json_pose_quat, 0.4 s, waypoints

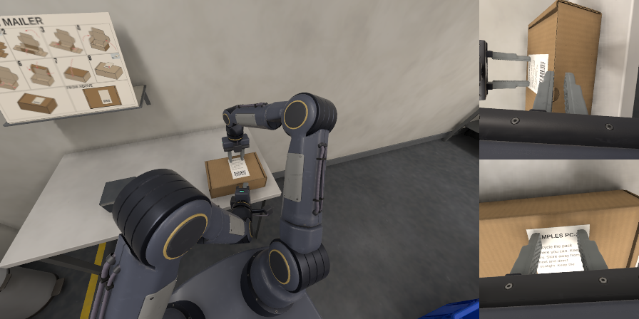R 519 -256 90, -7 1 -100, -21 -98 0, 44. L 362 -225 83, 76 -52 -40, -41 10 -91, 12. Base. Camera 42 -37 665, 60 -30 -74, -45 -90 0
{"right": {"position": [0.519, -0.256, 0.090], "rotation": [0.002, -0.994, 0.106, 0.033], "gripper": 0.044}, "left": {"position": [0.362, -0.225, 0.083], "rotation": [0.219, -0.444, 0.708, -0.503], "gripper": 0.012}, "base": [0.000, 0.000, 0.000]}

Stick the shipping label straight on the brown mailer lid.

{"right": {"position": [0.506, -0.253, 0.085], "rotation": [0.003, -0.994, 0.106, 0.034]}, "left": {"position": [0.371, -0.227, 0.060], "rotation": [0.219, -0.444, 0.709, -0.503]}}
